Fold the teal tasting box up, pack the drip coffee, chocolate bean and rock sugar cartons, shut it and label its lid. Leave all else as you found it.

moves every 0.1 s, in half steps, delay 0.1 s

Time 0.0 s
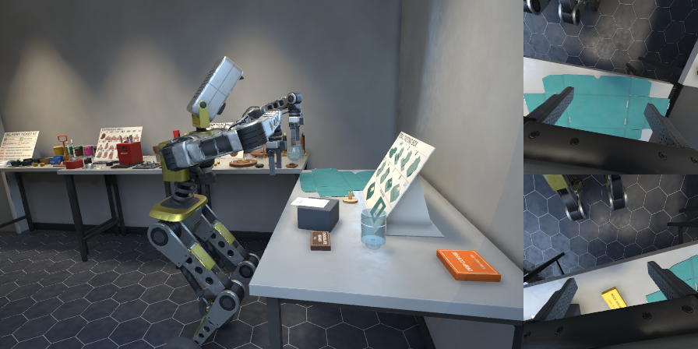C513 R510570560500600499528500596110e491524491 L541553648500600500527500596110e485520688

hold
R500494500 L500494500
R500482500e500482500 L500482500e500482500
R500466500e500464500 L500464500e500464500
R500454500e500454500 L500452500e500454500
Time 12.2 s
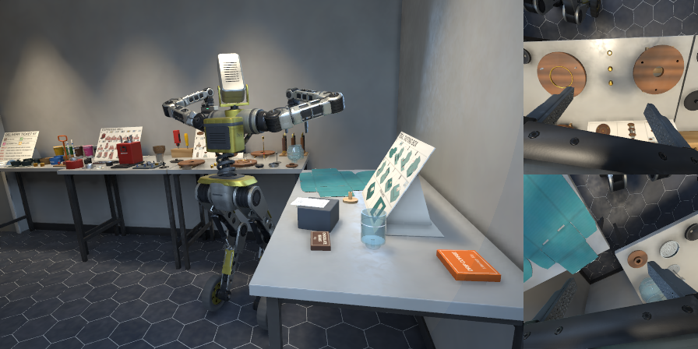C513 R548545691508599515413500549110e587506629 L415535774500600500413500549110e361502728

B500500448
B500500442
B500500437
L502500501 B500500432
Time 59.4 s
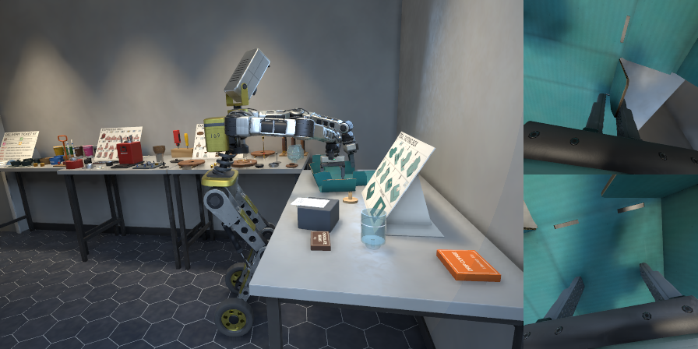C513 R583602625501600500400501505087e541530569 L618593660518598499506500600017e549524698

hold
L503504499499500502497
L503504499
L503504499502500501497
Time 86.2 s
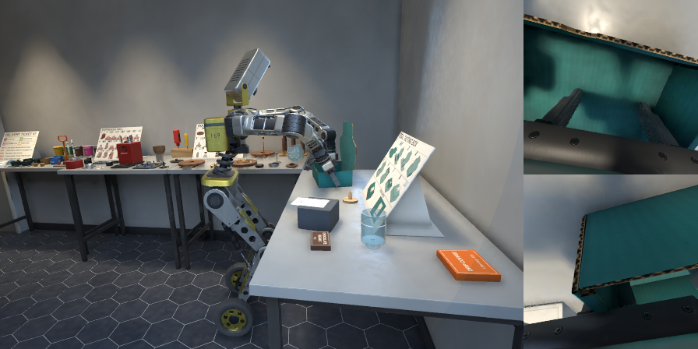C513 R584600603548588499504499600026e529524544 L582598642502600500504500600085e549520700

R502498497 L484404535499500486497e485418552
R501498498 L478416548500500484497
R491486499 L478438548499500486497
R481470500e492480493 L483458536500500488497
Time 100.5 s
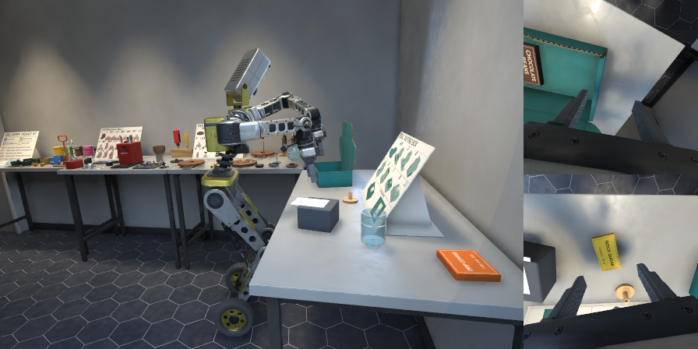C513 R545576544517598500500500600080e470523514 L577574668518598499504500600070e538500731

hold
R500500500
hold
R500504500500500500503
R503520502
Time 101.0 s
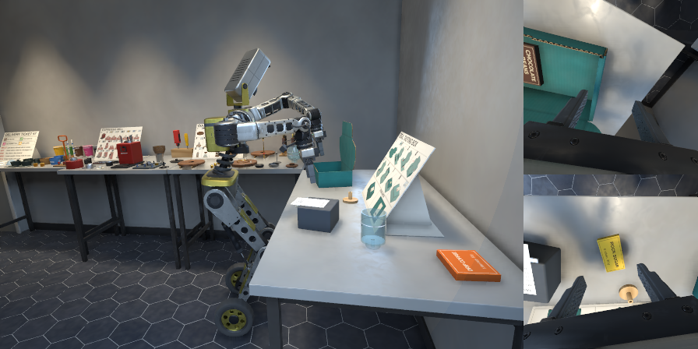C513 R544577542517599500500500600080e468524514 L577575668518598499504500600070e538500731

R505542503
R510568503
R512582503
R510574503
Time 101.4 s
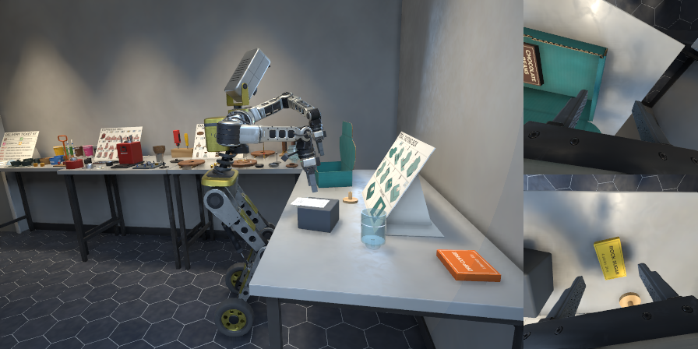C513 R546588543517599500500500600083e470524514 L577574668518598499504500600070e538500731

R508556502
R507546500
R507540500
R504524500
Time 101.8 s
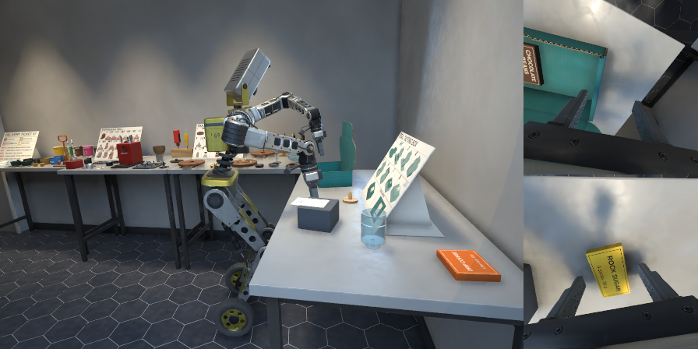C513 R548600543517599500500500600083e476524514 L577575668518598499504500600070e538500731

hold
R500500500
R500500500500500500460
R500500500500500500460
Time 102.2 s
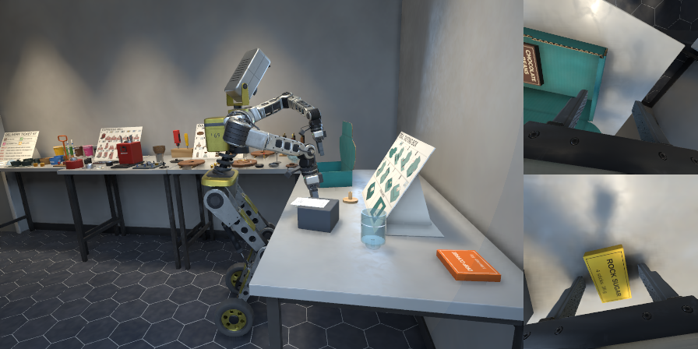C513 R548602543517599500500500600083e477524515 L577575668518598499504500600070e538500731

R500500500500500500460
R500500500500500500460
R500500500500500500490
R500500500500500500490
R500500500500500500490
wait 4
R500482500
R500462500
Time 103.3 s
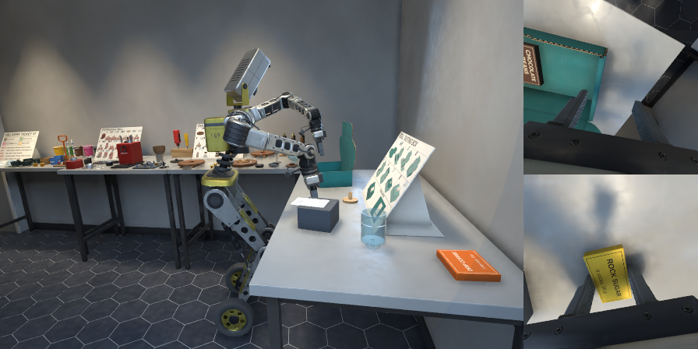C513 R548602543517599500500500600049e477524515 L577575668518598499504500600070e538500731

R500436500
R502414501
R505408508
R509416520
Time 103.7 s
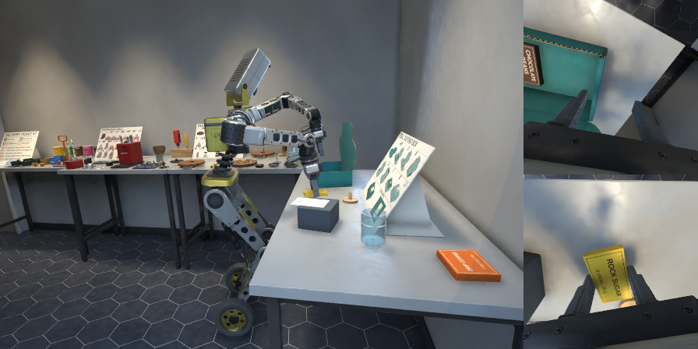C513 R548589543517598500500500600049e473523514 L577575668518598499504500600070e538500731

R521440543500502500500
R533466566
R543488584
R546500595500502500500e596476523
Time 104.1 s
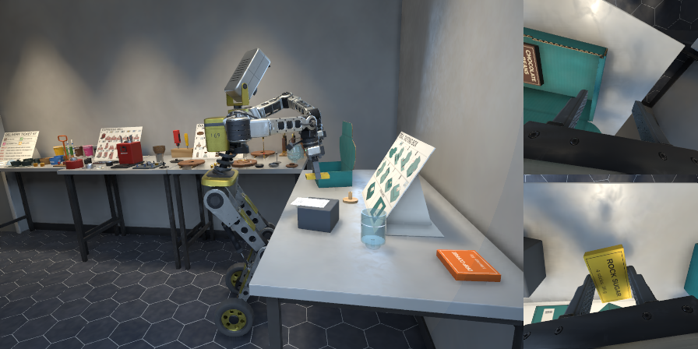C513 R552575552517598500501500600049e481521515 L577575668518598499504500600070e538500731

R546504598e598474531
R546504598e597478540
R546504598e597482551
R548504599500502500500e595488559
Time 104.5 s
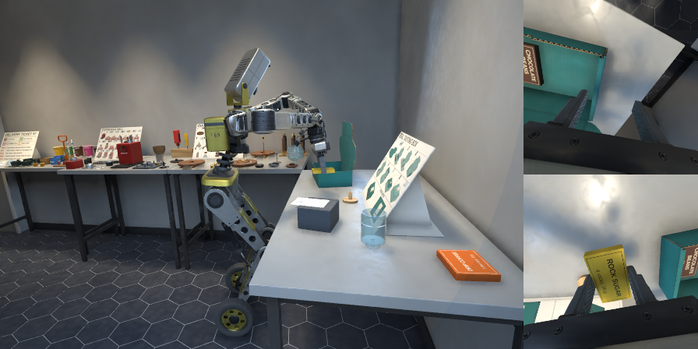C513 R562576574517599499502500600049e503516522 L577574668518598499504500600070e538499731

R546502598e587492564
R546502598501502498500e581488572
R546502598
R546504595
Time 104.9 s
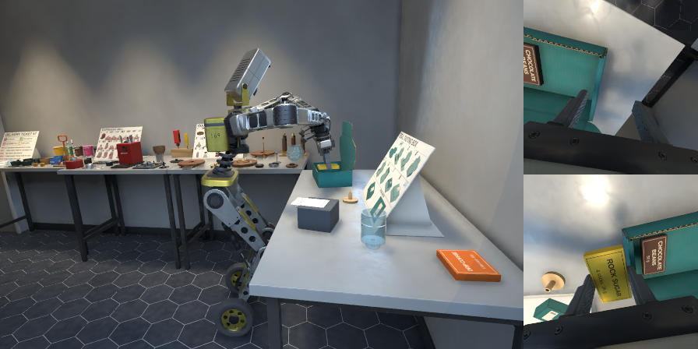C513 R572577596517599499504501600049e523513537 L577575668518598499504500600070e538500731

R542516586
R534532572501502498500
R522556546
R511572521
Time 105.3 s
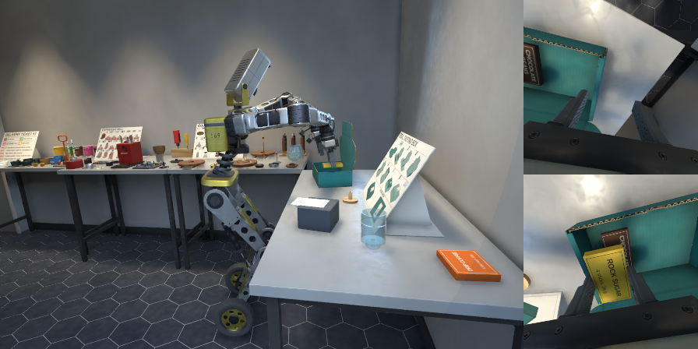C513 R581580615517599499505500600049e535515554 L577575668518598499504500600070e538500731

R504564505e507524511
R500546500e505518508
R498536499e502518504
R498532499500500500513
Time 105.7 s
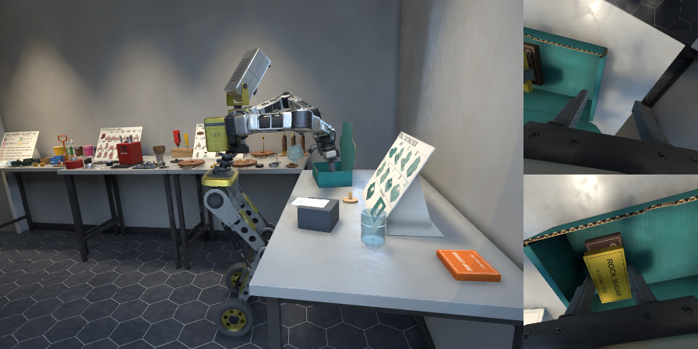C513 R582594618517598499505500600049e538521558 L577574668518598499504500600070e538500731

R501518498
hold
hold
hold
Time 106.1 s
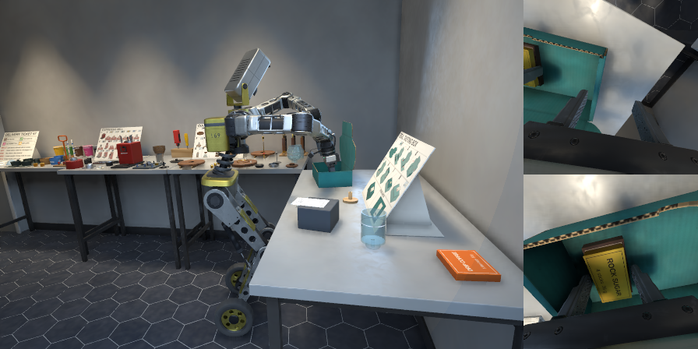C513 R582598617517598499505500600062e538523558 L577575668518598499504500600070e538500731

hold
hold
hold
R500498500
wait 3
R500486500
R500470500
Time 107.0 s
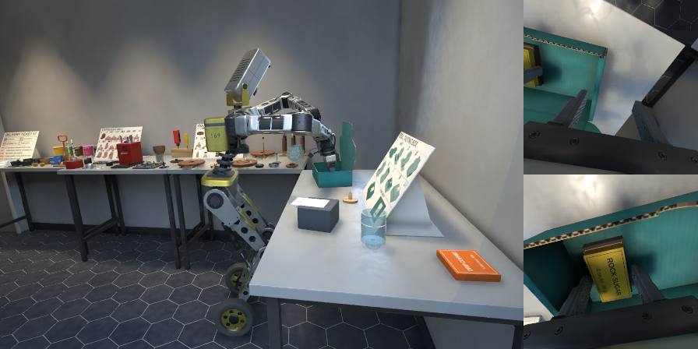C513 R582598617517598499505500600062e538523558 L577575668518598499504500600070e538500731

R500448500
R498432499
R491424492
R480428483e482456475
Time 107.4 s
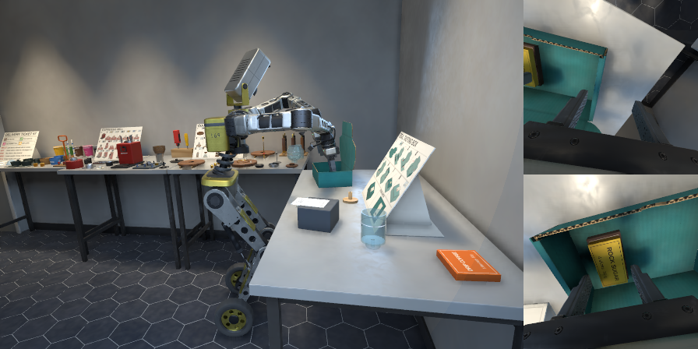C513 R582587617518598499505500600062e537518557 L577575668518598499504500600070e538500731

R467438469
R455448459
R450456456
R451460457
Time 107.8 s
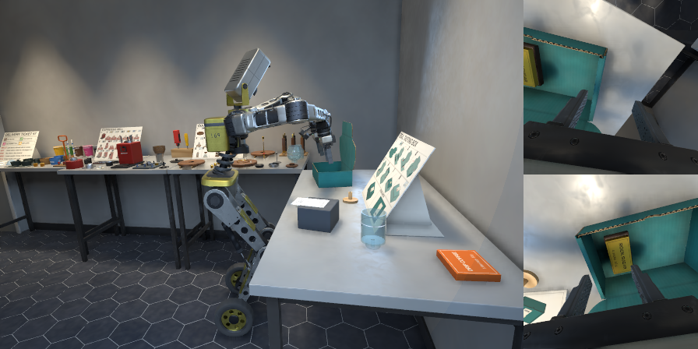C513 R575573611518598499505500600062e531510548 L577575668518598499504500600070e538500731

R462470466
R477482477
R490492489
hold
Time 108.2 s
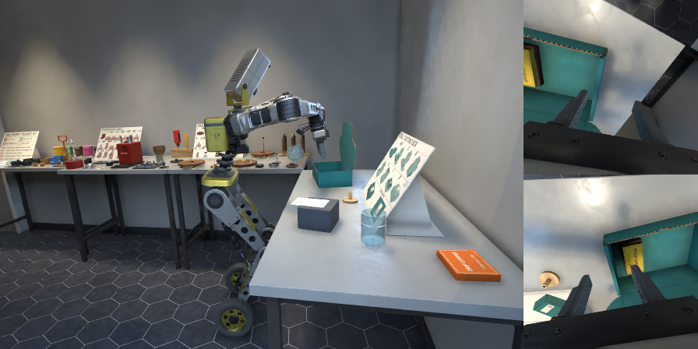C513 R567566603518598499505500600062e524508540 L577575668518598499504500600070e538500731

hold
hold
B498500497
B493500489
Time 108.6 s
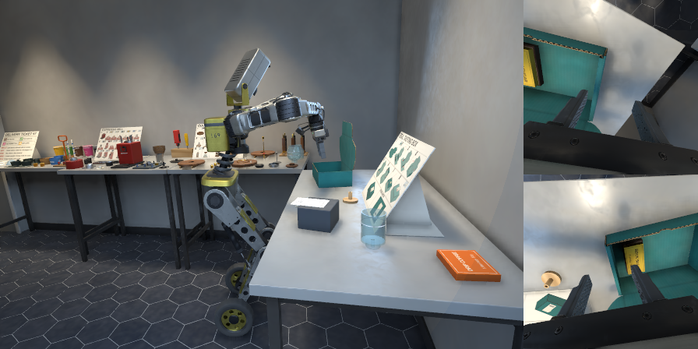C513 R567566603517598499505500600062e524508540 L577575668518598499504500600070e538500731

R498500499 B486500477
B478501465
L499498497 B471501454
R498498499 B465502444
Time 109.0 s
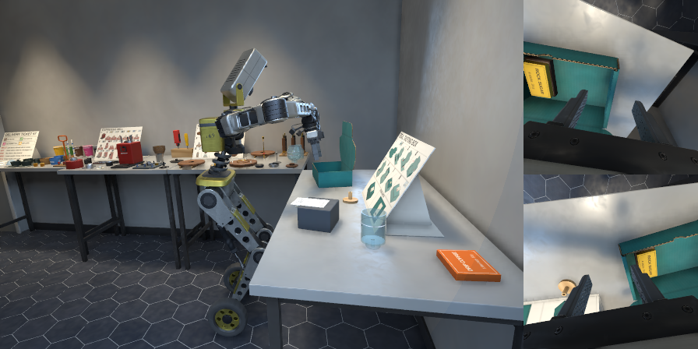C513 R556566595517598498513500599062e511508536 L572575659517598498513500599070e538500726

B460502436
L498500499 B457503430
R497500501 B455503427
B453503425
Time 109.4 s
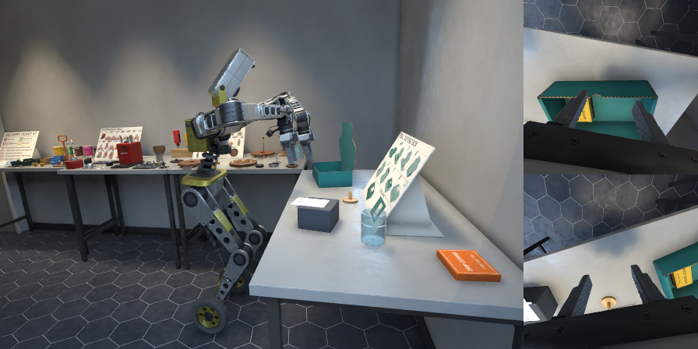C513 R526566579516598494533500594062e473508530 L554575638517598494532500595070e535500712

R500500500 B453503424
B455504426
B458503431
B461502437
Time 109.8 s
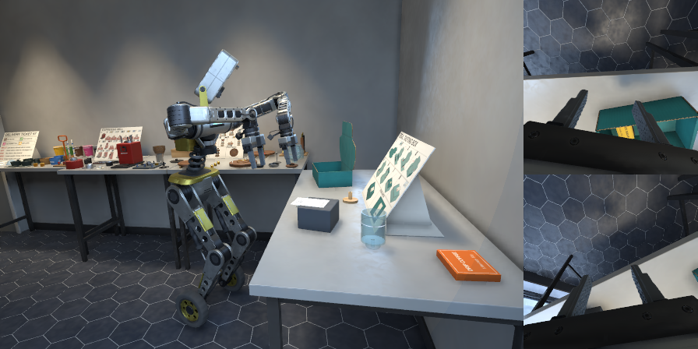C513 R489566569515598491553500585062e425508534 L530574620515598491553500585070e528500696

B466502445
B472502454
L503502502 B478501465
B486500477
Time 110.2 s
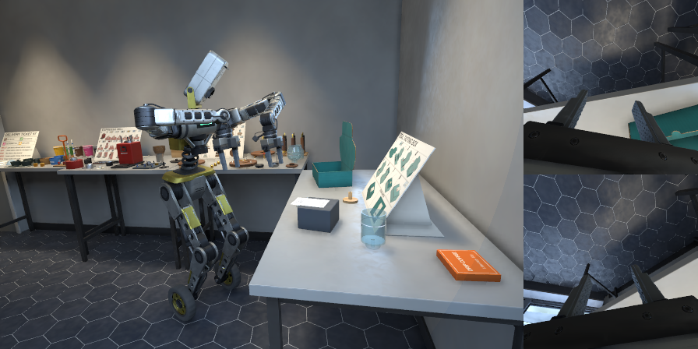C513 R462566567513598488566500575062e392508543 L511574611514598488566500575070e521500685

R502500501 B493500489
R504500500 L502502501 B501500495
L502500501 B508500494
B515500487
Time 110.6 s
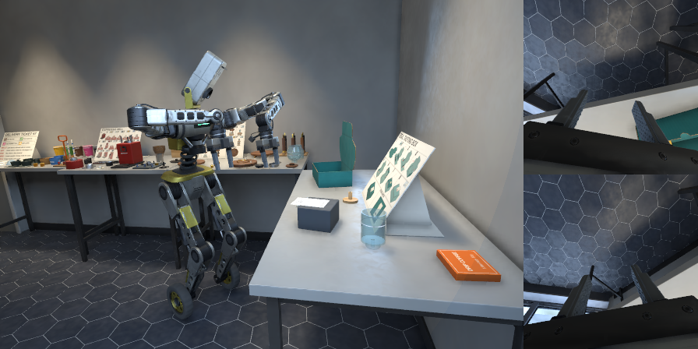C513 R457566567513598488569500573062e383508546 L508575609513598488568500573070e519500683

R501502498 B521499480
B528499474
R498502499 L501502498502500501500 B534499469
L501502498 B540499463
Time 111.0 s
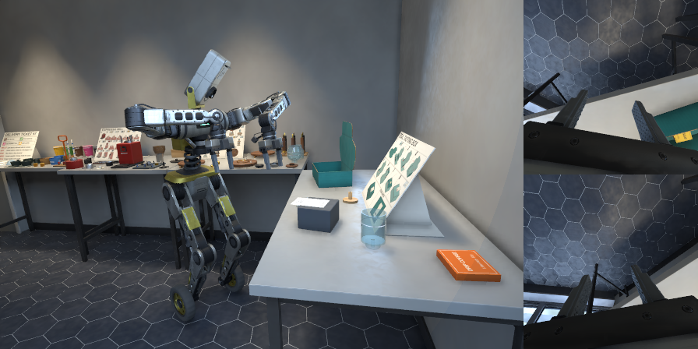C513 R458566556512598487573500568062e383508541 L511574595512598487573500568070e526500670

B545498458
B550498453
B555497449
B559497445
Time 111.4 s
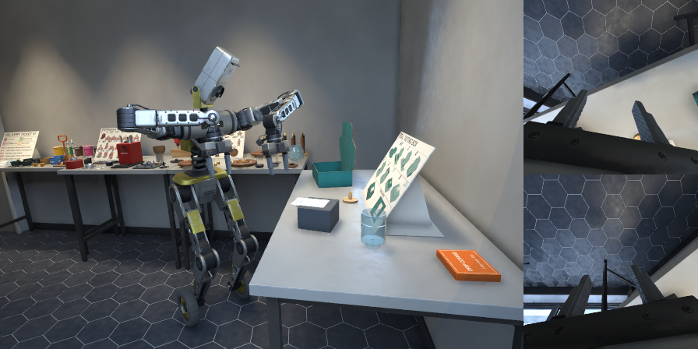C513 R456566534510598486582500557062e381508531 L515575566510599486582500558070e538500640

L499500497 B563497442
B566496439
B568496437
B570496436
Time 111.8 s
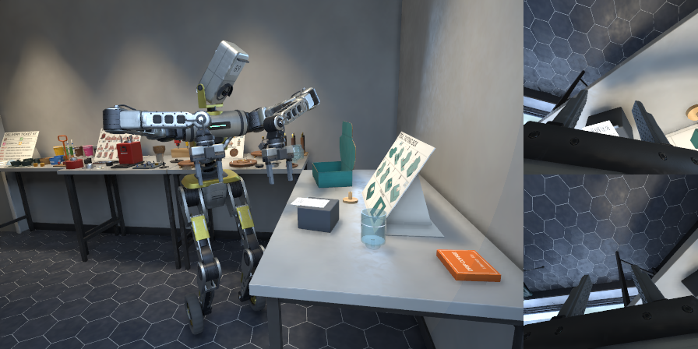C513 R450566506507598484591500542062e375508516 L513574526507599485591500542070e550500596

R498500499 B571496435
B571495434
B571495434
B570496434
